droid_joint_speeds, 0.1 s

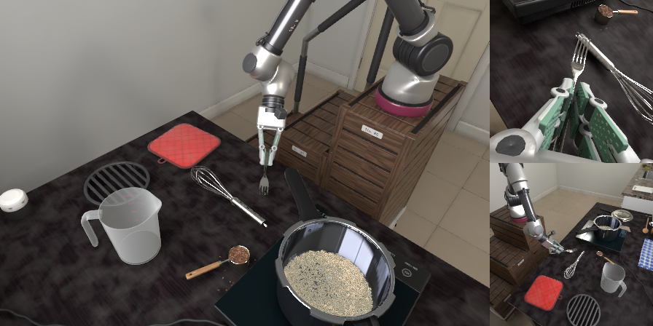R joints 120 39 111 76 38 44, 105 -607 73, 37 -54 -76, -79 -62 5, 8. Camera 549 -1190 704, -50 56 -66, 73 69 2

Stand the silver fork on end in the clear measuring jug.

[-0.23, -0.46, -0.08, -0.36, -0.32, -0.22, 1.00]
